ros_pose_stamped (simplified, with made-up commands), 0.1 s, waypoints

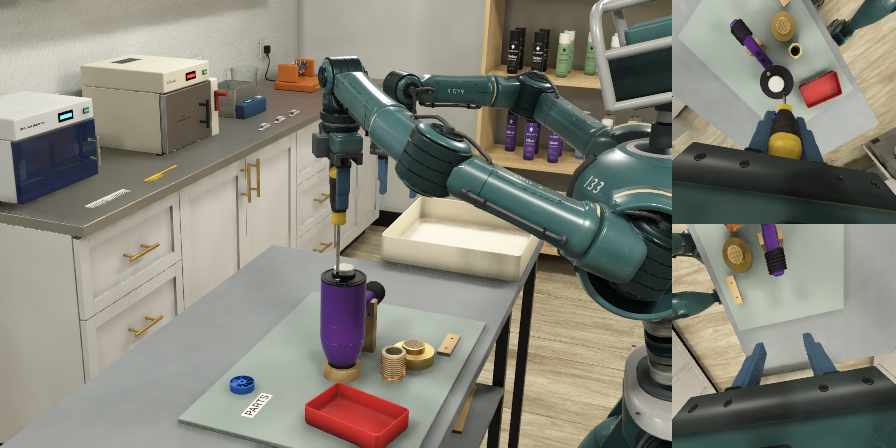R 494 -258 1113, 0 -1 -100, 100 -8 0, 52. L 531 44 1181, 0 0 -100, -53 85 0, 29. Base. Camera 143 1372 1622, 27 -90 -33, -96 -29 2
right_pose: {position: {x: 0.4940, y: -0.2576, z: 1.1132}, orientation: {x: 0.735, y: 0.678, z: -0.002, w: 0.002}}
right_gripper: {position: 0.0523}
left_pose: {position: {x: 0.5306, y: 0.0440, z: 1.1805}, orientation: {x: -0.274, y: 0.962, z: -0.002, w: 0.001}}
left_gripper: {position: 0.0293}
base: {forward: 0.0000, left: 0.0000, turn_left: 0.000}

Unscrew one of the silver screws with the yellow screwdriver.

right_pose: {position: {x: 0.4942, y: -0.2572, z: 1.1136}, orientation: {x: 0.739, y: 0.674, z: -0.002, w: 0.002}}
left_pose: {position: {x: 0.5305, y: 0.0439, z: 1.1759}, orientation: {x: -0.341, y: 0.940, z: -0.002, w: 0.001}}
left_gripper: {position: 0.0010}
base: {forward: -0.0004, left: 0.0003, turn_left: 0.000}
